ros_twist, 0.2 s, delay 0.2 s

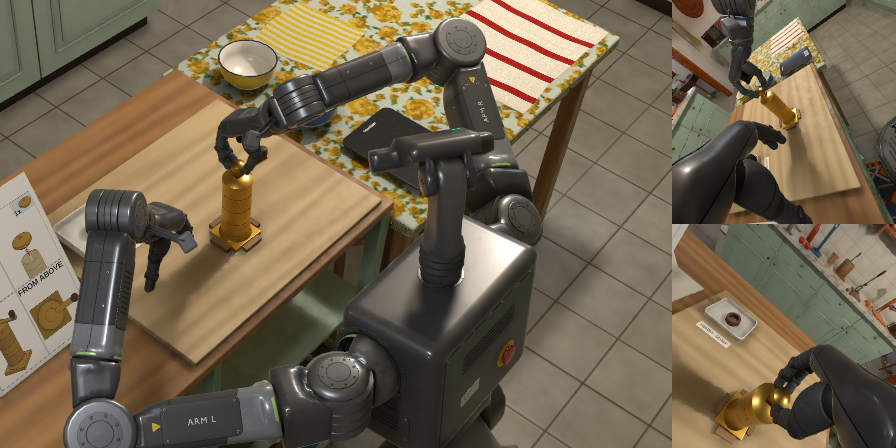R 507 -101 198, 0 0 -100, 100 7 0, 18, tips 14 31 124, 24 64 125, 5 65 125, -10 42 56, -22 42 51. L 419 169 233, -1 -1 -100, -26 97 0, 94, tips 15 7 125, 24 -101 125, 6 -102 126, -10 -40 66, -21 -39 59. Base. Camera -418 1008 1571, 37 -58 -72, -78 -61 9

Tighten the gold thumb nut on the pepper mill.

right_twist: {linear: {x: 0.000, y: 0.004, z: 0.000}, angular: {x: 0.01, y: 0.00, z: -0.39}}
right_gripper: {position: 0.003}
right_thumb: {thumb_x: 0.000, thumb_y: 0.000, thumb_z: 0.000}
right_index: {index_x: 0.000, index_y: 0.000, index_z: 0.000}
right_middle: {middle_x: 0.000, middle_y: 0.000, middle_z: 0.000}
right_ring: {ring_x: 0.000, ring_y: 0.000, ring_z: 0.000}
right_little: {little_x: 0.000, little_y: 0.000, little_z: 0.000}
left_twist: {linear: {x: 0.000, y: 0.000, z: 0.000}, angular: {x: 0.00, y: 0.00, z: 0.00}}
left_gripper: {position: 0.094}
left_thumb: {thumb_x: 0.000, thumb_y: 0.000, thumb_z: 0.000}
left_index: {index_x: 0.000, index_y: 0.000, index_z: 0.000}
left_middle: {middle_x: 0.000, middle_y: 0.000, middle_z: 0.000}
left_ring: {ring_x: 0.000, ring_y: 0.000, ring_z: 0.000}
left_little: {little_x: 0.000, little_y: 0.000, little_z: 0.000}
cmd_vel: {linear: {x: 0.000, y: 0.000}, angular: {z: 0.00}}
